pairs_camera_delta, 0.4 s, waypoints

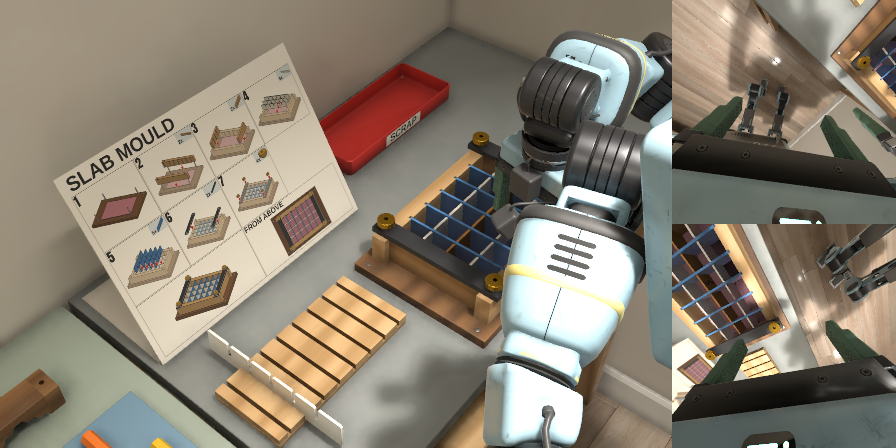R 256 3 1085, 3 71 71, 60 55 -58, 110. L 255 94 915, 2 71 70, 28 -68 68, 110. Base. Camera 971, -2 -71 -70

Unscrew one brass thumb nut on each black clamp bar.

R: position x=+0 y=+0 z=+0 | L: position x=+0 y=+0 z=+0 | base forward=+17 left=-8 turn_left=-4.4
